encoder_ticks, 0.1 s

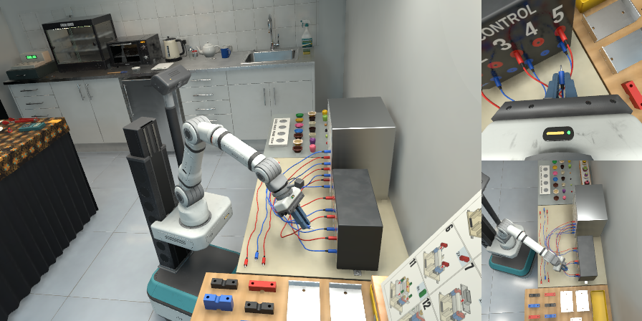R joints 18 19 85 11 42 -19, 693 -180 123, 57 -5 -82, -9 -100 0, 11. Torso joints 226. Base. Camera 998 -1059 909, -45 75 -49, 88 46 -11
2258,2264,3020,2177,2526,1831,11,226,0,0,2048

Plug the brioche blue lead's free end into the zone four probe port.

2266,2294,3007,2267,2538,1669,0,226,0,0,2048
